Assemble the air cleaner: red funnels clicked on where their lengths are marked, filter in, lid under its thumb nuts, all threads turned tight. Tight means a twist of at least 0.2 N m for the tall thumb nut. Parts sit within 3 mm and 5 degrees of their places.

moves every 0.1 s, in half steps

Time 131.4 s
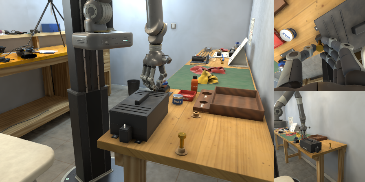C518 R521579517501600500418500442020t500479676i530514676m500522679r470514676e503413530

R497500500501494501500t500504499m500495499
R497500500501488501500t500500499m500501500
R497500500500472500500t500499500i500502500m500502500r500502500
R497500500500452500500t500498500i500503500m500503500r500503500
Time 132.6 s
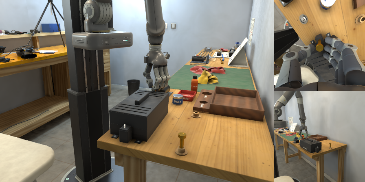C518 R521579517500600500569500428032t500471676i530526678m500527678r470526678e499413522

R500500500500394500500
R500500500500394500500
R500500500500396500500
R500500500500396500500
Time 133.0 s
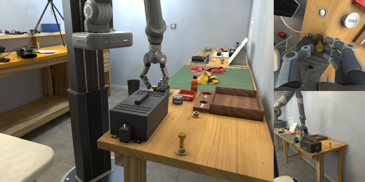C518 R521579517500600500600500502032t500471676i530526678m500526678r470526678e497414518

R499500501500394500500
R500500500500394500500
R499500499500394500500
R499500499500394500500
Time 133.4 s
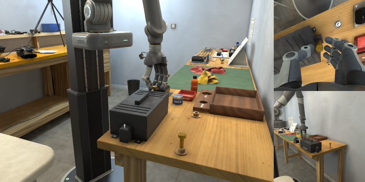C518 R521579517500600500566500575032t500471676i530526678m500526678r470526678e493415511

R500500500500396500500
R500500500500398500500
R500500500500400500500
R500500500500402500500e482510470
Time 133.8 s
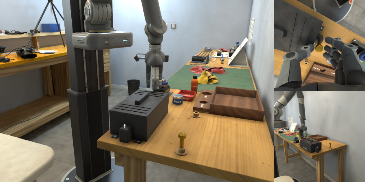C518 R521579517500600500493500600032t500471676i530526678m500526678r470526678e489417504

R500500500500404500500e481512469
R500500500500404500500
R500500500499406499500
R500500500499420499500
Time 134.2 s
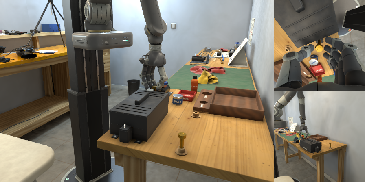C518 R521579517500600500429500570032t500471676i530526678m500526678r470526678e485419499

R500500500500438500500
R500500500500466500500
hold
hold
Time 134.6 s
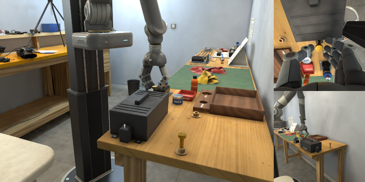C518 R521579517500600500415500553032t500471676i530526678m500526678r470526678e485420498

Rt500504500i500495500m500495500r500495500
R500498500500502500500
R500498500500508500500t500504500i500495500m500495500r500495500e494502494
R500500500500516500500t500504500i500495500m500495500r500495500e497502494
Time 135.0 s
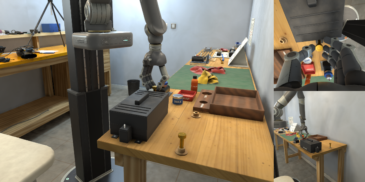C518 R521579517500600500418500557024t500475676i530521678m500522678r470521678e484420498

R499500499500534500500t500504500
R500500500500556500500t500513495i500494497m500493497r500493497
R499500501500578500500t500527487i500487494m500485493r500487494e521488533
R499500501501594501500t500532483i500485493m500481492r500485493
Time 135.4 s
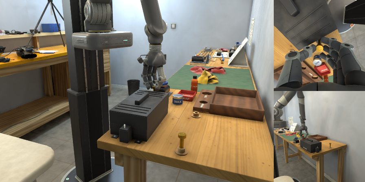C518 R521579516500600500454500589019t500479674i530510674m500522678r470510674e487418501

R499500501501600501500t500528486i500490496r500491496
R497498506500602500500t500526488i500495499m500478493r500495499
R498498507500604500500t500524489m500477492r500499501
R498498507500604500500t500522490i500500501m500477492r500500501
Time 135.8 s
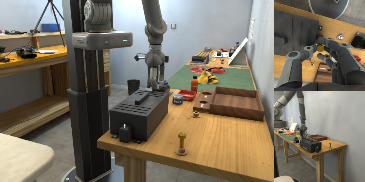C518 R521579516500600500532500595018t500482674i530503672m500523678r470504672e490417506

R501498507500604500500t500520491i500502501m500478492r500502501
R501498507500606500500t500517493i500503502m500480494r500503501
R503498506500606500500t500514494i500504502m500482494r500504502
R504498504500606500500t500513495i500504502r500504502
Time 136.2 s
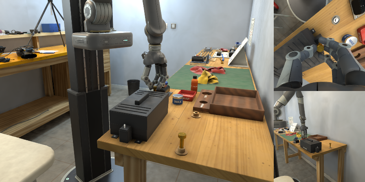C518 R521579516500600501591499541019t500481674i530506674m500523678r470507674e494415513

R503498503500606500500t500512495m500483494
R503500503499606501500t500511496i500503501m500484495r500502501
R504500501499606501500r500502501
R503498500500606500500t500510496
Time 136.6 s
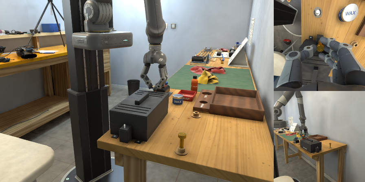C518 R521579517500600500592500461019t500480675i530509675m500523678r470509675e498414520

R503498500500606500500t500510496m500485495
R501500499500606500500i500501500r500501500
R501500499500606500500t500511496i500500501m500484495r500499500
R500498497500606500500
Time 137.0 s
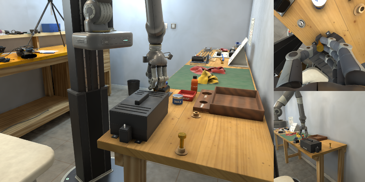C518 R521579517500600500534500406019t500480675i530510676m500522678r470510675e500413524

R500500497500606500500
R499500499500606500500
R499500499500606500500t500510497m500486496r500501501
R497500497500604500500t500509497i500501500m500487496r500502501
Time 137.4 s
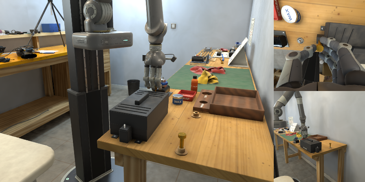C518 R521579517500600500454500411019t500479675i530510676m500522679r470510676e503413528

R496500499500590500500t500508497i500502500m500489496
R497500500500572500500t500508497m500490497r500502500
R497500500500542500500t500507498i500502501m500489497r500502501
R497500500500514500500
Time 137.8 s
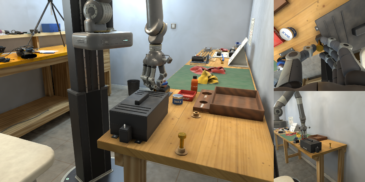C518 R522579517501600500420500440020t500479676i530512676m500522679r470512677e504413531

Rt500508497m500488496r500501500
hold
R497500500t500506498m500491497
Rt500502499m500496499
Rt500499500m500501500
Rt500498500i500502500m500502500r500502501
Rt500497500i500504500m500503500r500504501
Rt500496500i500505500m500504500r500505501
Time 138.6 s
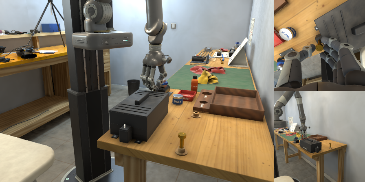C518 R521579517500600500420500440026t500475676i530515677m500524679r470515677e504413531

Rt500491500i500513501m500508500r500514501
Rt500493500i500512501m500505500
Rt500496500i500510501m500503499r500510500
Rr500505500
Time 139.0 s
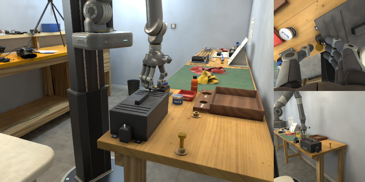C518 R521579517500600500420500440038t500468676i530527678m500529678r470527678e504413531

hold
R500488497500498500500
R502474490500496500500
R505466465500484500500
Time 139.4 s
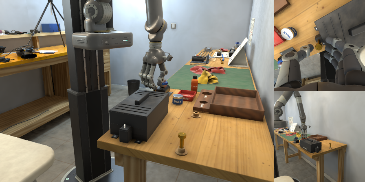C518 R521575515500600500422500437038t500468676i530528678m500529678r470529678e502411533

R509462435501470501500
R516468407501460501500
R519480387499452501500e480506445
R519492381499448501500
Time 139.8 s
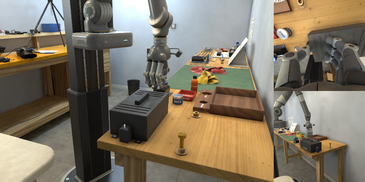C518 R525569493500600500447500415038t500468676i530528678m500529678r470529678e496410526

R519496381499446501500
R519500381499446499500
R520502380499448499500
R517504380497448500500
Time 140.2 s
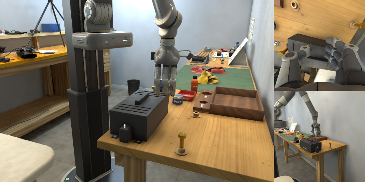C518 R529569467500600499485499401038t500468676i530528678m500529678r470529678e494416510

R519504381497446500500
R520508383499446499500
R519512381499448499500
R517520383499448499500
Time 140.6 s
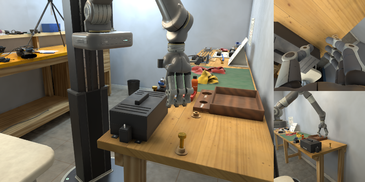C518 R533571443500600499522499402038t500468676i530528678m500529678r470529678e491427494

R519528384497448497500
R516540401497456497500
R513550421499464499500
R509550452497478500500
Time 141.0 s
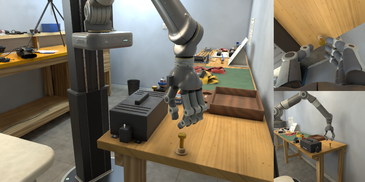C518 R536581420501600499555499417038t500468676i530528678m500530678r470529678e490444479

R506540480497490500500
R503526497
R501514501
R500508500
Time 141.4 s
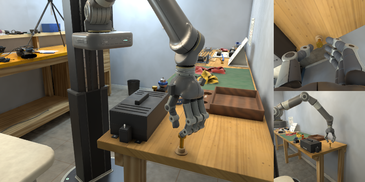C518 R537586418501600498557498418038t500468676i530528678m500530678r470529678e491450477

R500506500
hold
hold
hold
R500506500
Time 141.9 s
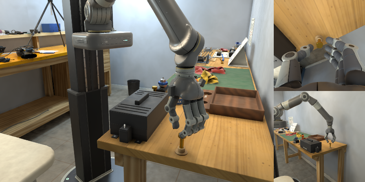C518 R537587418501600498557498418038t500468676i530528678m500530678r470529678e491451477

R500516500
R499520501
R500520500
R500518500
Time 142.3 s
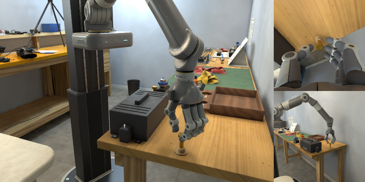C518 R537591418501600498557498418038t500468676i530528678m500530678r470529678e492453476

R500514500
R500508500
hold
hold
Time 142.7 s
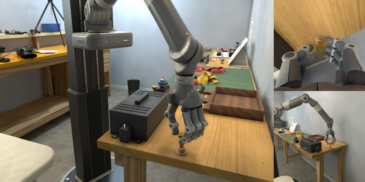C518 R537593418501600498557498418038t500468676i530528678m500530678r470529678e492455475

hold
Rt500509500i500495500m500492500r500492500
Rt500511500m500489500r500490500
Rt500505500i500495500m500494500r500496500
Rt500505500i500495500m500495500r500495500
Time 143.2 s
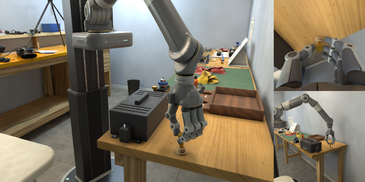C518 R537593418501600498557498418024t500476676i530524678m500522678r470522678e492455475

Rt500500499i500495500m500500499
Rt500502499i500500499m500499500r500499500
Rt500503499i500501500m500498499
hold
